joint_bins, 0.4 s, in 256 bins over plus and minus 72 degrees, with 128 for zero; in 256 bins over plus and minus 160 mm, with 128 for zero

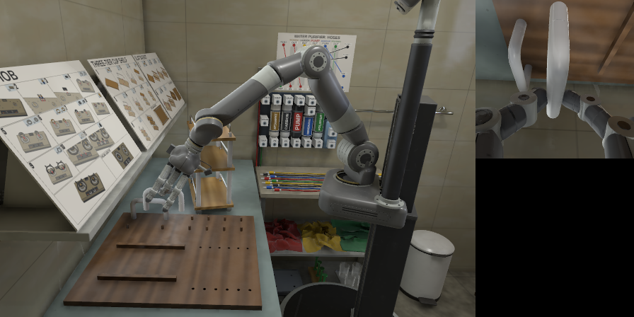R joints -29 28 8 98 -34 27 -63, 659 378 173, 51 21 -83, -38 92 0, 13, tips 0 -19 176, 30 103 173, 0 17 178, -30 103 172. Torso joints 693. Camera 68 1226 647, 34 -88 -33, -93 -37 3

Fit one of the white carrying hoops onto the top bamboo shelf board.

143 108 141 135 139 141 103 0 128 128 128 128 127 128 128 128 128 128 125 129 128
